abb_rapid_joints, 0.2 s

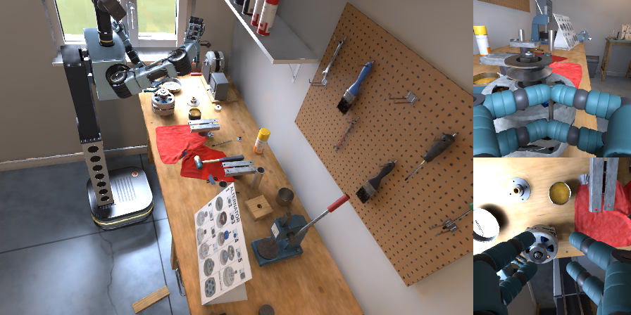R joints 113 10 -92 71 111 -99 164, 490 -4 387, 0 0 -100, -21 -98 0, 34, tips 19 -25 131, 19 25 131, -19 24 131, -19 -25 131. L joints 53 72 -113 106 16 53 113, 308 133 122, 13 -99 -3, -99 -13 1, 0, tips 19 5 109, 19 -8 109, -19 -9 106, -19 1 105. Torso joints 858. Base. Camera -85 -1413 1281, 41 55 -72, 89 -42 19
T_ROB_R: MoveAbsJ [112.6,10.2,-91.9,71.1,110.6,-98.9,164.1], vmax, fine, tool0;
T_ROB_R: g_MoveTo 34.5;
T_ROB_R: Set_thumb [18.9,-25.4,131.4];
T_ROB_R: Set_index [18.6,25.3,131.2];
T_ROB_R: Set_middle [-18.6,24.3,130.6];
T_ROB_R: Set_ring [-18.6,-24.8,131.0];
T_ROB_L: MoveAbsJ [52.7,71.9,-112.8,105.7,15.6,53.0,113.0], vmax, fine, tool0;
T_ROB_L: g_MoveTo 0.0;
T_ROB_L: Set_thumb [18.6,5.3,108.7];
T_ROB_L: Set_index [18.6,-7.8,108.7];
T_ROB_L: Set_middle [-18.6,-8.7,105.9];
T_ROB_L: Set_ring [-18.6,1.3,105.0];
Set_torso [858.0];
Set_base [0.0,0.0,0.0];

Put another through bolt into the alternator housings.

T_ROB_R: g_MoveTo 34.7;
T_ROB_R: Set_thumb [18.7,-25.8,131.6];
T_ROB_R: Set_index [18.6,25.8,130.9];
T_ROB_R: Set_middle [-18.6,24.2,130.6];
T_ROB_R: Set_ring [-18.6,-25.2,131.1];
T_ROB_L: MoveAbsJ [52.4,71.1,-112.8,104.8,15.6,52.7,112.9], vmax, fine, tool0;
T_ROB_L: Set_thumb [18.6,-6.1,98.3];
T_ROB_L: Set_index [18.6,8.8,93.0];
T_ROB_L: Set_middle [-18.6,2.9,96.1];
T_ROB_L: Set_ring [-18.6,-8.7,95.8];
Set_base [0.1,0.1,0.0];
